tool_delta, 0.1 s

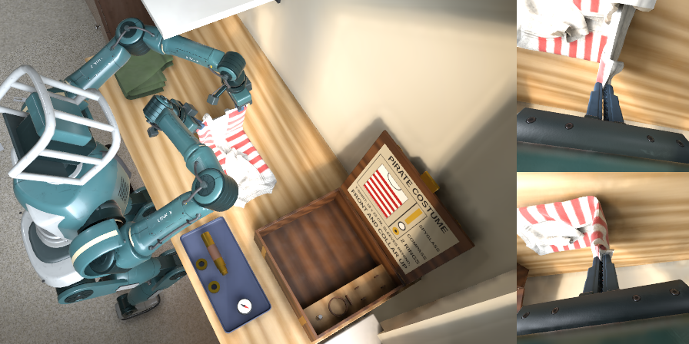R -122 1117 701, 43 84 32, -62 2 78, 3. L -1 1120 775, 11 99 7, -49 0 87, 5. Base. Camera 1284, 5 90 44, 100 -5 0

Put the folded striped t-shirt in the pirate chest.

R500478494501499501497 L498478494500497502495
